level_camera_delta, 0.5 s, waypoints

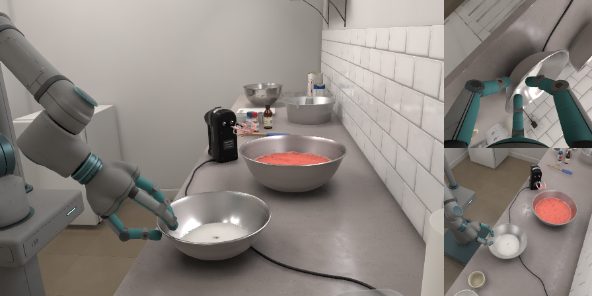R -141 373 721, 66 73 19, 70 -69 21, 37, tips 0 -28 179, 25 14 179, -24 14 179. Camera 451, -1 28 96, 100 5 0

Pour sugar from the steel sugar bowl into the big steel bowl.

R506520502500500500498t500500500i499499500m501499500
